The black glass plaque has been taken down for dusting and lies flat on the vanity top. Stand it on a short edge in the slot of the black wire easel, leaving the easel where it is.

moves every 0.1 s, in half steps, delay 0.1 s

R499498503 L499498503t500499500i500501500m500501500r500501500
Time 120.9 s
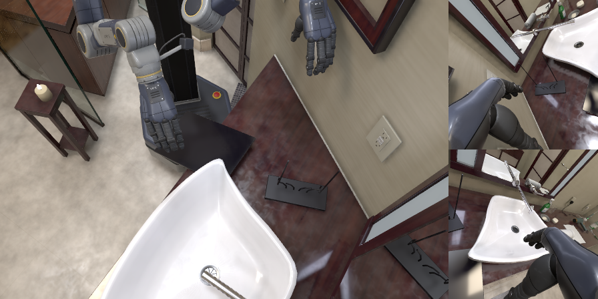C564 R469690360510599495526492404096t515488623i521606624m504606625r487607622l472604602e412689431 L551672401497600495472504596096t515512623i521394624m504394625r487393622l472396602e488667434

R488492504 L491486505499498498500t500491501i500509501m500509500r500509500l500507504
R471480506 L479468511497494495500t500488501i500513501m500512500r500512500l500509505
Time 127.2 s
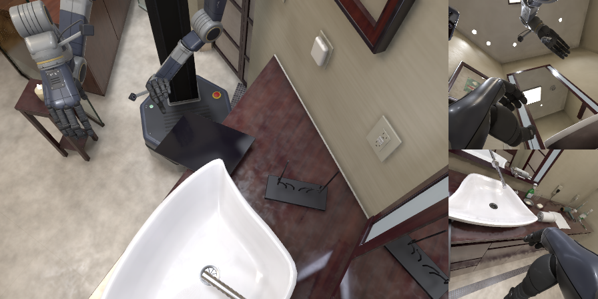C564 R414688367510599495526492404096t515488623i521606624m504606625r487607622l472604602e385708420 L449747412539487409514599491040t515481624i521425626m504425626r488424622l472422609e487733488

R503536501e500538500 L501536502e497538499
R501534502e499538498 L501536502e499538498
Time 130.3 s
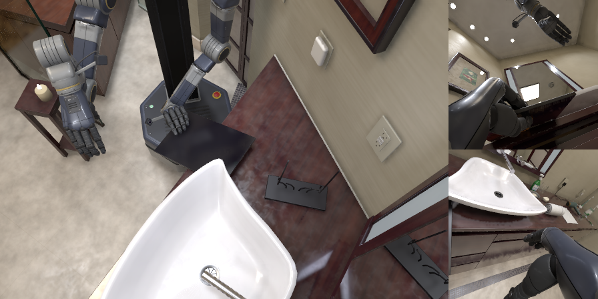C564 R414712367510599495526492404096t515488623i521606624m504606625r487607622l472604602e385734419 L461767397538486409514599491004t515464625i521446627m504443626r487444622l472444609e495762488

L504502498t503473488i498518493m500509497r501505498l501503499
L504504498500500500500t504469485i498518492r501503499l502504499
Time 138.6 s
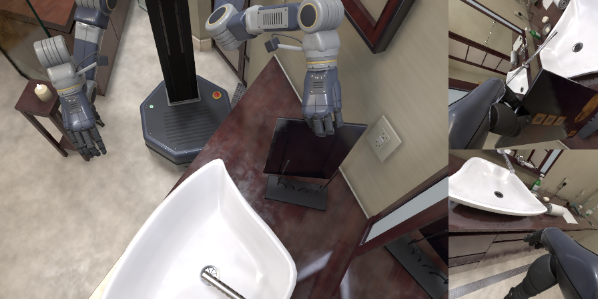C564 R415712367510599495526492404096t515488623i521606624m504606625r487607622l472604602e385734419 L554670346533592481529510595001t515463624i516446626m504447625r488448620l473451608e504670423

L505488488492504502500
L494492480490502503500
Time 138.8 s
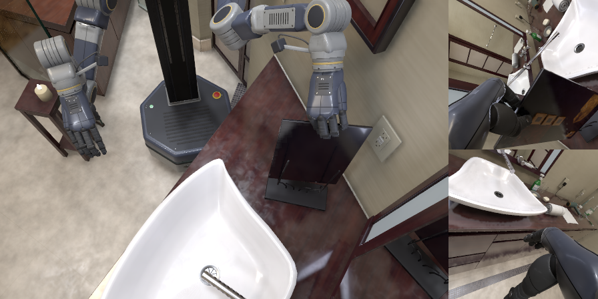C564 R415713367510599495526493404096t515488623i521606624m504606625r487607622l472604602e385734419 L556670345532592478532512594001t515463624i516446626m504447625r488448620l474451608e507669423

L492494480488500502500t498473487i503519492l499500500
L492494484489500501500
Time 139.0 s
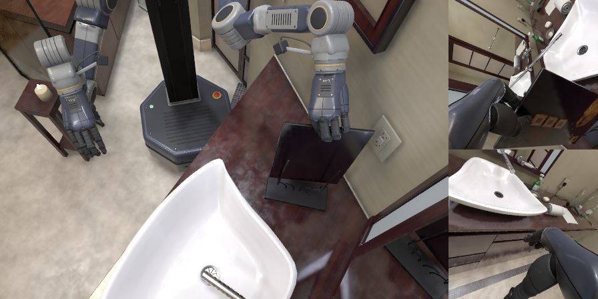C564 R415712367510599495526492404096t515488623i521606624m504606625r487607622l472604602e385734419 L556669342531592475532515593001t515463624i517447626m504447625r488448620l474450609e508669423

L493494488492500502500
L494494492492500502500i500517493l501502499
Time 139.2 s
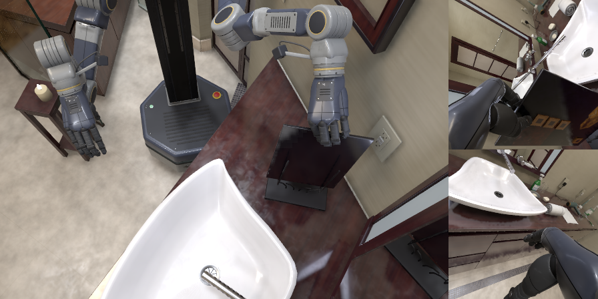C564 R415713367510599495526492404096t515488623i521606624m504606625r487607622l472604602e385734419 L555670340531591472532518593001t515464624i519447626m504447625r488447620l472449609e507670423

L496494497
L497492499
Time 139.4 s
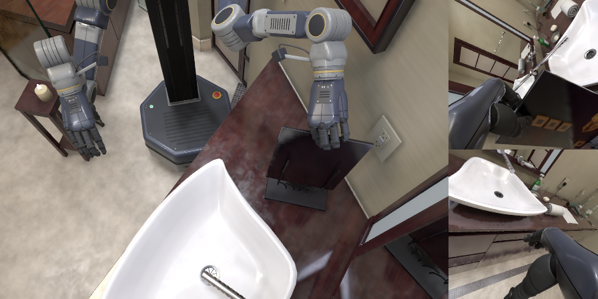C564 R415712367510599495526493404096t515488623i521606624m504606625r487607622l472604602e385734419 L555670338530590469532521592001t515464624i521448626m504447625r488446621l472449609e507670423

Li495515494l502502500
hold
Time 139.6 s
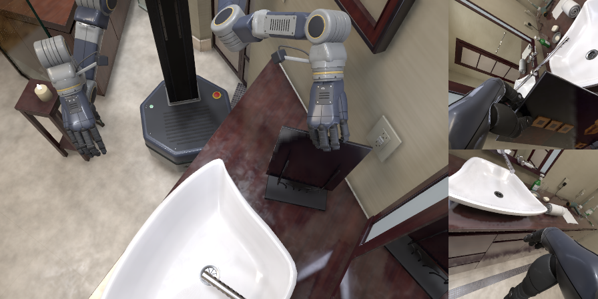C564 R415712367510599495526492404096t515488623i521606624m504606625r487607622l472604602e385734419 L555670337530590469532521592001t515465624i526450626m505447625r488445621l472449609e507671423

Lt498470487r501505498l503502499
L497492506498502501500m500504498l504503498
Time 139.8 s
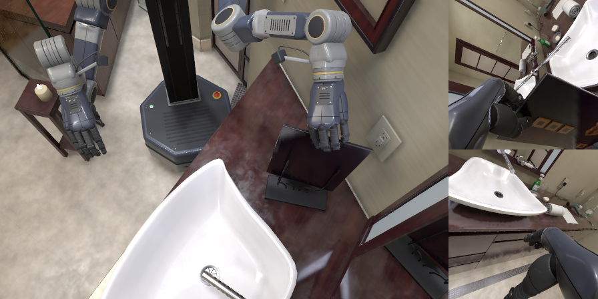C564 R415712367510599495526492404096t515488623i521606624m504606625r487607622l472604602e385734419 L555670337530590469532521592002t515466625i527451625m505447625r488445621l472449609e507670423

hold
hold
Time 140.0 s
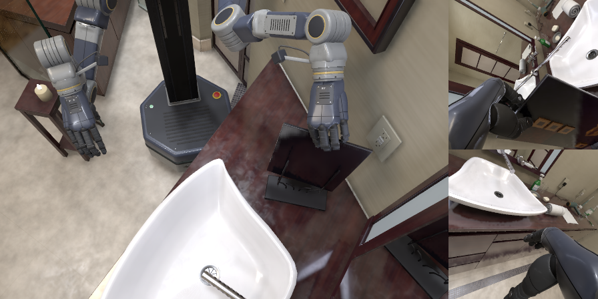C564 R415712367510599495526492404096t515488623i521606624m504606625r487607622l472604602e385734419 L555670337530590469532521592002t515467625i527451625m504448625r488445621l473449609e507670423

Lt499469487i492513494l504501499
hold
L496492505
L493492504t500468486l503500499
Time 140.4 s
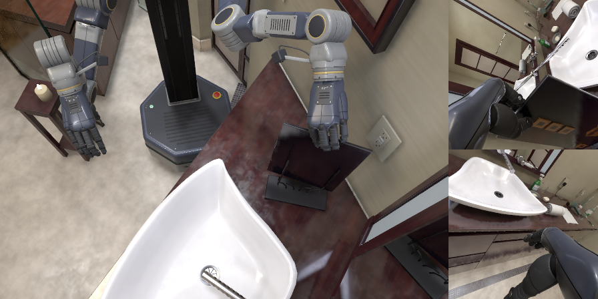C564 R415712367510599495526492404096t515488623i521606624m504606625r487607622l472604602e385734419 L555670337530590469533521592002t515467625i527452625m504448625r488445621l474449609e507670423

hold
Li492514493r500506497l502500499
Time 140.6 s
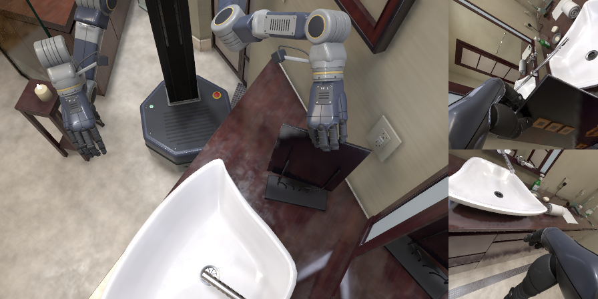C564 R415712367510599495526493404096t515488623i521606624m504606625r487607622l472604602e385734419 L554670337530590469533521592002t515467625i527451625m504448625r488445621l475448608e507671423

Lt501468486i492515493l501499499
hold
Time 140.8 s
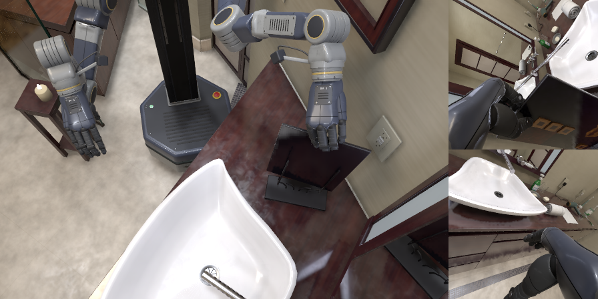C564 R415712367510599495526492404096t515488623i521606624m504606625r487607622l472604602e385734419 L554670337530590469533521592002t515466625i527451625m504448625r488446621l476448608e507671423

L498492505498498501500i494515493r501506497l500498500
L497494504497492499500m500505497r501507497l497495502
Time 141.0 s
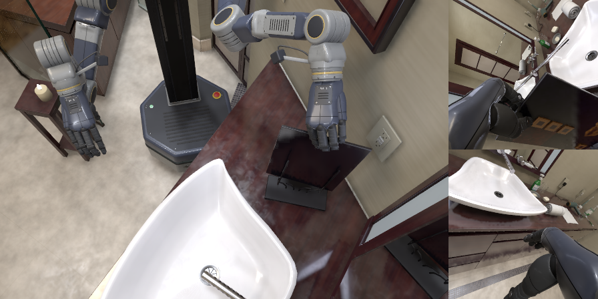C564 R415712367510599495526492404096t515488623i521606624m504606625r487607622l472604602e385734419 L554670337529590469533521592002t515466625i524450626m504447625r487446621l476447607e507671423

L496494502496490500500i497515493l498496501
L496494502496488500500i500513494l498497501
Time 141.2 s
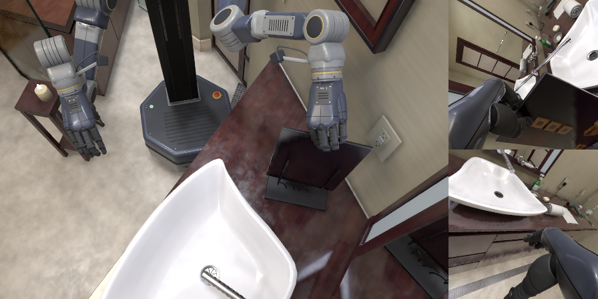C564 R415712367510599495526492404096t515488623i521606624m504606625r487607622l472604602e385734419 L554670337530590469530522593002t514465624i520449626m504447625r488446621l475445608e506671423

L496494502496486500500
L496496502497488499500
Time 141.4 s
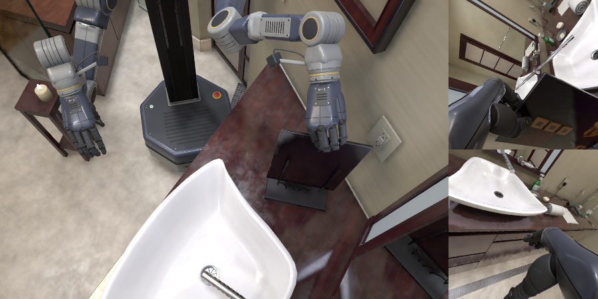C564 R415713367510599495526493404096t515488623i521606624m504606625r487607622l472604602e385734419 L554670337531590469526523594002t514465624i520449626m504447625r487446621l474443609e504672422

L497494504497490499500t503469486i497515493r502507496
L497492504
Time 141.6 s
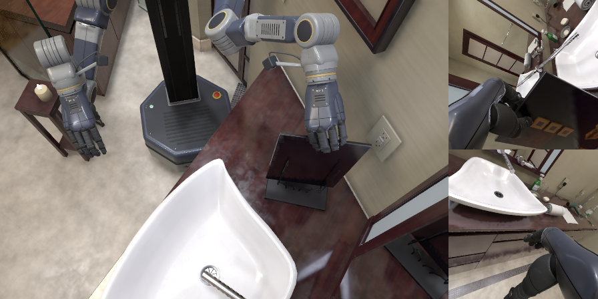C564 R415712367510599495526492404096t515488623i521606624m504606625r487607622l472604602e385734419 L554671336533590470521524595002t514465624i523449626m504447625r487446621l473443609e503674422

hold
hold
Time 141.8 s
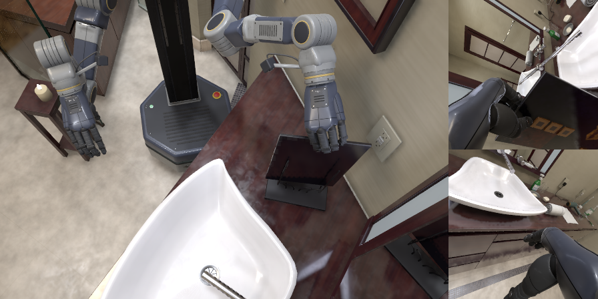C564 R415712367510599495526492404096t515488623i521606624m504606625r487607622l472604602e385734419 L554671336534589471519524595002t514465624i522449626m504447625r489446621l473443609e502674422

L500494504498506501500i498514494r500506496
L500496504498512501500e508494503
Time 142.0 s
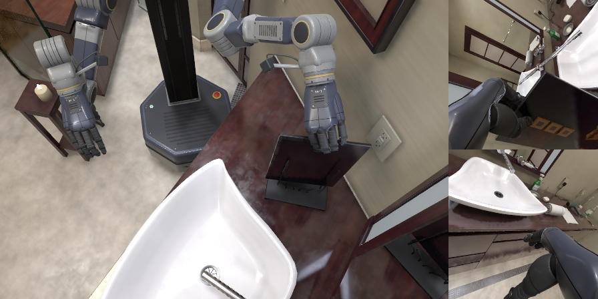C564 R415712367510599495526492404096t515488623i521606624m504606625r487607622l472604602e385734419 L554671336534589471519524595002t514465624i522449626m504447625r489445621l473443609e502674422

L499496507497512499500
L499494507497510499500
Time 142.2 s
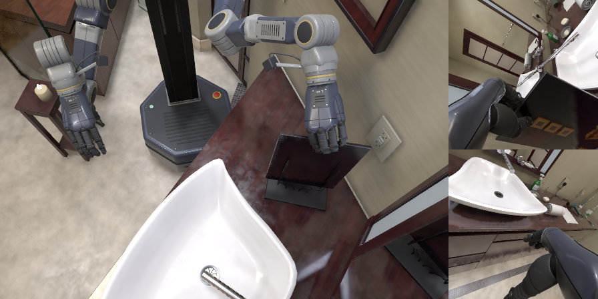C564 R415712367510599495526493404096t515488623i521606624m504606625r487607622l472604602e385734419 L554671336532590469523524594002t514465624i523449626m504447625r488445620l473443609e503674422

Li496515493
L498492505498502501500
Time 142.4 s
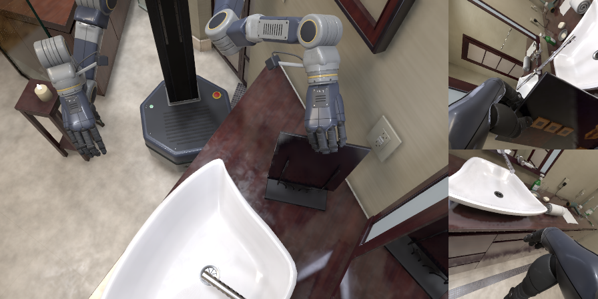C564 R415712367510599495526493404096t515488623i521606624m504606625r487607622l472604602e385734419 L554672336531589467527525593002t515465624i524449626m504447625r488445620l473443609e503673422

hold
hold
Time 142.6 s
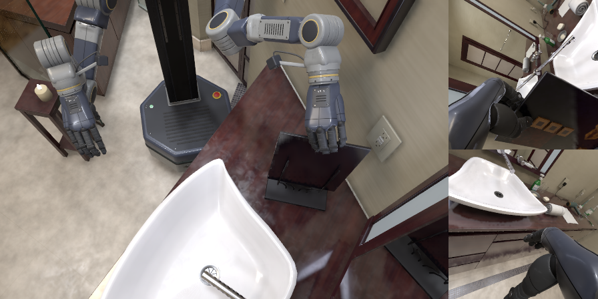C564 R415713367510599495526492404096t515488623i521606624m504606625r487607622l472604602e385734419 L554672336530589467528525593002t515465624i524449626m504447625r488445620l473443609e504673422

hold
L498494505t503469487i495516493m501505498r501505497
L498496505
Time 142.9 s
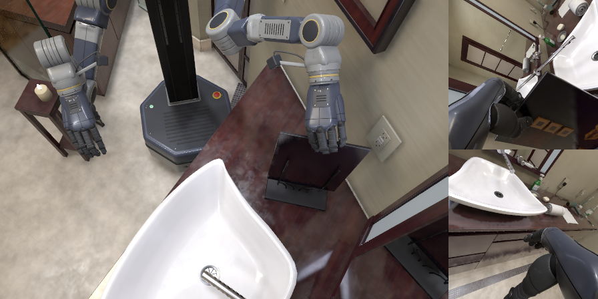C564 R415712367510599495526492404096t515488623i521606624m504606625r487607622l472604602e385734419 L554672336530589467528525593002t515465624i524449626m504447625r488445620l473443609e504673422

L497500504
L497504504
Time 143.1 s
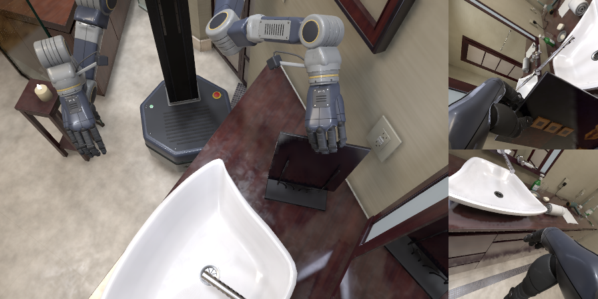C564 R415712367510599495526492404096t515488623i521606624m504606625r487607622l472604602e385734419 L554672336530589467528525593002t515465625i524449626m505447625r489445620l473443609e503674422

L497504504
L497504504
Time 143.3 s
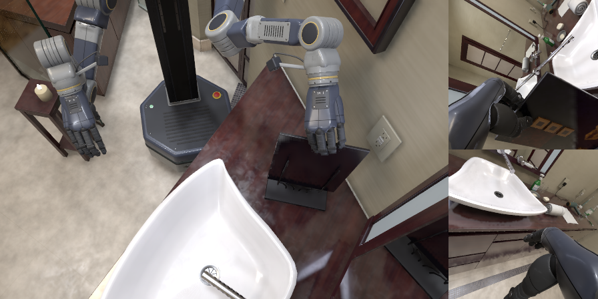C564 R415712367510599495526492404096t515488623i521606624m504606625r487607622l472604602e385734419 L554674336530589467528525593002t515465625i524449626m505447625r489445620l473443609e503674422

L498504505
L498504505
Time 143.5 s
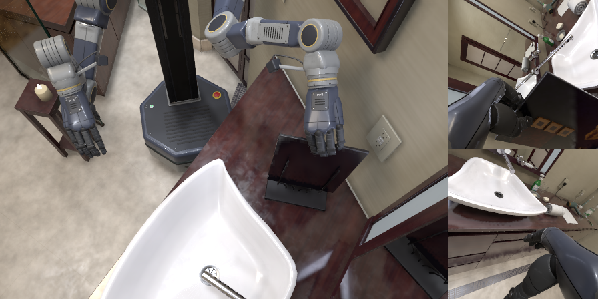C564 R415712367510599495526492404096t515488623i521606624m504606625r487607622l472604602e385734419 L554675336530589467528525593002t515465625i524449626m505447625r489445620l473443609e503675422

L498502505
L497504504t504469486i495517492m500504497r500504498
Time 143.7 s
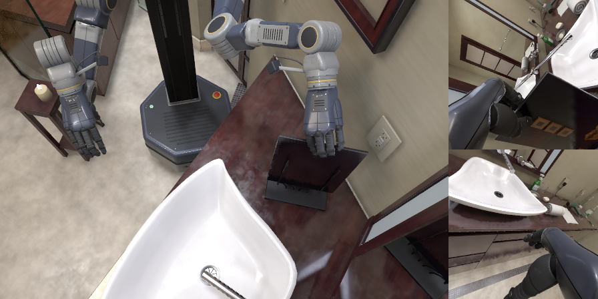C564 R415712367510599495526492404096t515488623i521606624m504606625r487607622l472604602e385734419 L554676336530589467528525593002t515465625i524449626m505447625r489445620l473443609e502676422

L497504504
L497504504
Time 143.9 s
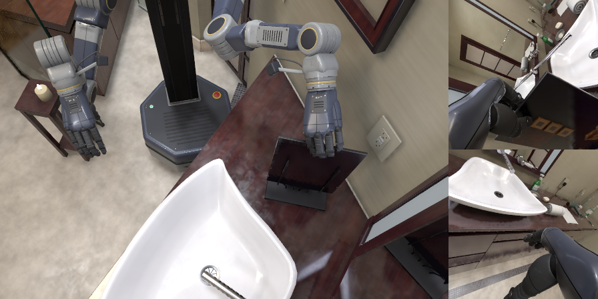C564 R415712367510599495526492404096t515488623i521606624m504606625r487607622l472604602e385734419 L554677336530589467528525593002t515465625i523449626m505447625r489445620l473443609e502677422

L498502505i497515493m500504498
L497504506
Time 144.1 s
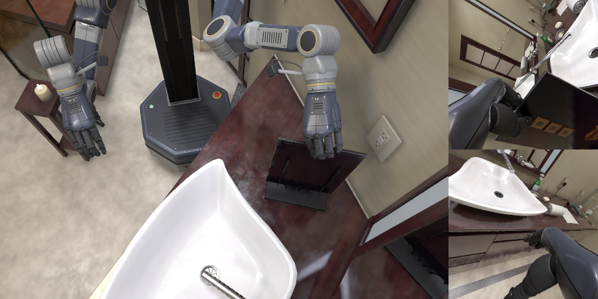C564 R415712367510599495526492404096t515488623i521606624m504606625r487607622l472604602e385734419 L554678336530589467528525593002t515465625i521449626m505447625r488445620l473443609e502678421

L497508504i500514494e496504500
Lt507470486i503511496r500505497e500504500
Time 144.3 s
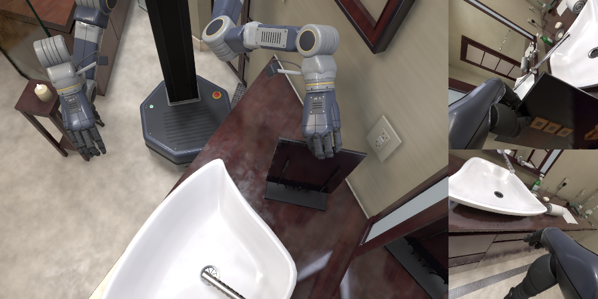C564 R414712367510599495526492404096t515488623i521606624m504606625r487607622l472604602e385734419 L554679337531589466528525593002t513464624i517448626m505446625r488444620l473442609e501679421

L499494503t507470487i501513495
Li497516494m500505498
